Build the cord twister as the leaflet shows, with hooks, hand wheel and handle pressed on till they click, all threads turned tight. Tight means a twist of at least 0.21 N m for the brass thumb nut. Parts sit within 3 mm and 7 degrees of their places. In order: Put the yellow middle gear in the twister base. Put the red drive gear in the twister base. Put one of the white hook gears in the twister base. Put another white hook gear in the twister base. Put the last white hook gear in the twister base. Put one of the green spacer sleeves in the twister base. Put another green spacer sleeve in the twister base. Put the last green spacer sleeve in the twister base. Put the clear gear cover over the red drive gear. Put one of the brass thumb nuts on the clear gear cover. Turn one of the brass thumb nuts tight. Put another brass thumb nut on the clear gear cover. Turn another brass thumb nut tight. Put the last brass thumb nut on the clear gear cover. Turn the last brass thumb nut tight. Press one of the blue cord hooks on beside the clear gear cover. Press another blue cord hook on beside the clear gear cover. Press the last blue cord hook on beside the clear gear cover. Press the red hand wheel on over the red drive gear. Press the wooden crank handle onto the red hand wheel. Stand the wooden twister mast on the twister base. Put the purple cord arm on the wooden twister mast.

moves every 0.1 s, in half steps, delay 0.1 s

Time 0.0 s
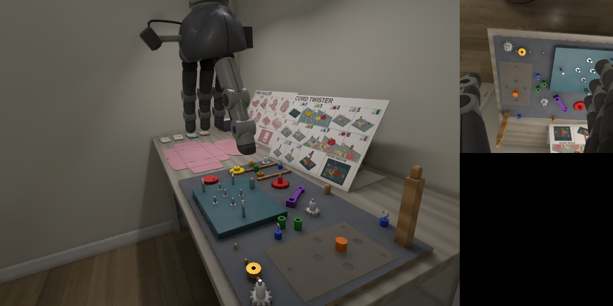C519 R494521345500600500460500592152t500408676i530590678m500590678r470590678e430416278

hold
Ri500503499r500503499
Ri500513494r500513494
Ri500520490r500520490
Ri500528483r500528483
Ri500522485r500522485
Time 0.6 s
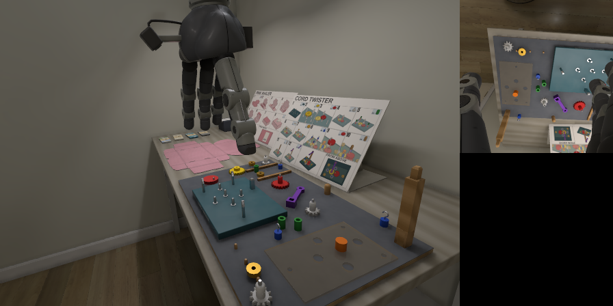C519 R494521345500600500460500592152t500408676i530606671m500590678r470606671e430416278

Ri500512491r500512491
Ri500506495r500506495
Ri500503497r500503497
hold
R500494500i500502498r500502498
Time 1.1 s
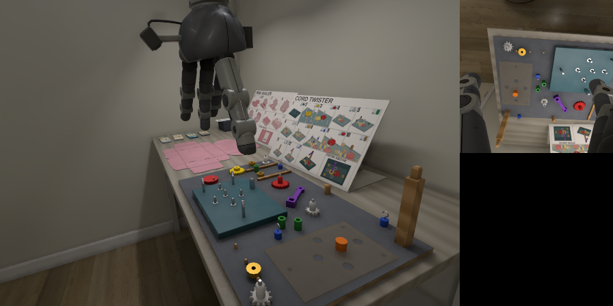C519 R494521345500600500460500592152t500407676i530623659m500590678r470623659e430416278

R500480500i500504496r500504496e500482500
R500464500e500464500
R500454500e500456500
R500454500e500458500
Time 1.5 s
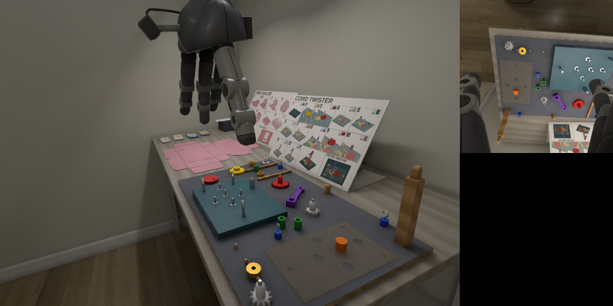C519 R494516345500600500460500592152t500407676i530622660m500590678r470622660e430412278

R500460500e500460500
R500474500e502466501
hold
hold
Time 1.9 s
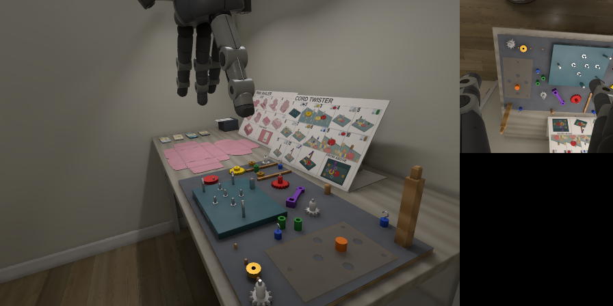C519 R494508345500600500460500592152t500407676i530622660m500590678r470622660e430404278

hold
R499498498
hold
R500498500t500507500i500503497m500494500r500503497
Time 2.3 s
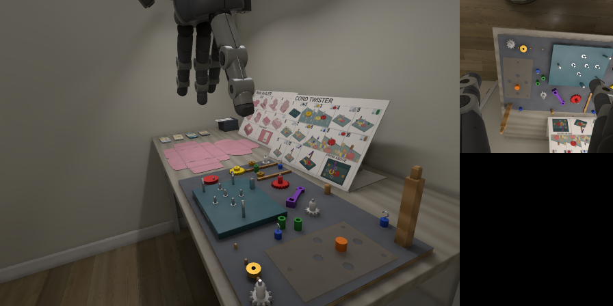C519 R494508345500600500460500592152t500407676i530622660m500590678r470622660e430403278

R500494500t500512500m500488500
R500494500t500511500m500489500
R500496500t500509499m500490499
Rt500507499m500490499
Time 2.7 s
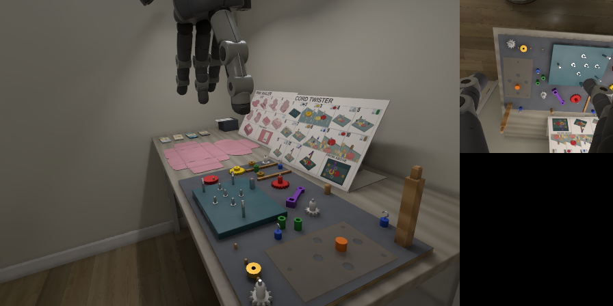C519 R494507345500600500460500592138t500418677i530621660m500579679r470621660e430403278

Rt500507500m500489500
Rt500507500m500488500
Rt500507500m500488500
Rt500507500m500488500 B500500503
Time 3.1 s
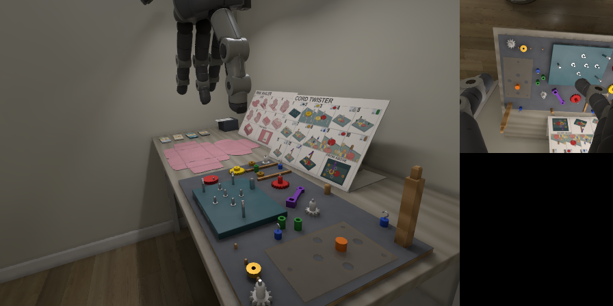C519 R494507345500600500460500592117t500426676i530621660m500566678r470621660e430403278

Rt500508499m500488500 B500500510
Rt500508499m500488500 B500500520
Rt500509499m500488495 B500500528
Rt500509500m500488490 B500500536
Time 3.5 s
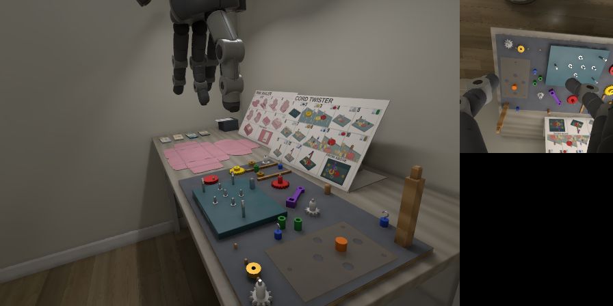C519 R492507348500600500457500590094t500435676i530621660m500552678r470621660e429403279

R498500501t500510500m500487483 B500500544
Rt500510500m500489487 B500500551
Rt500510499m500490492 B500500557
Rt500512493m500497498 B500500563
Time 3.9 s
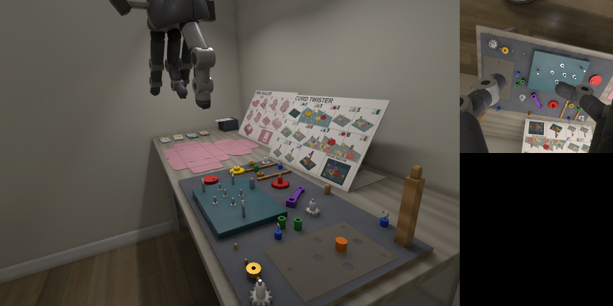C519 R478507360500600500446500584066t500445676i530621660m500534662r470621660e426403284

Rt500512488m500496499 B500500568
R498498501t500513484m500498500 B500500572
Rt500512488 B500500576
Rt500509494 B500500579
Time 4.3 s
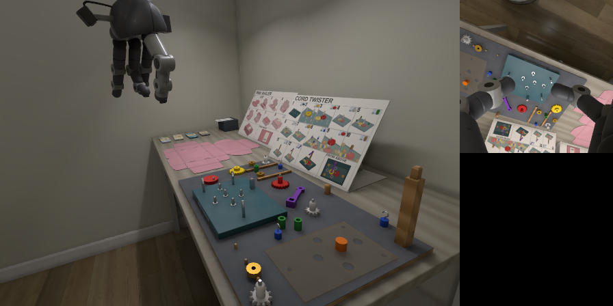C519 R455507376500600500430500571045t500460665i530621660m500529660r470621660e419403290

R500500500t500501504i500502498m500491497r500502498 B500500580
Rt500493505i500504497m500499500r500504497 B500500581
R500500500t500499499m500501500 B500500581
B500500579
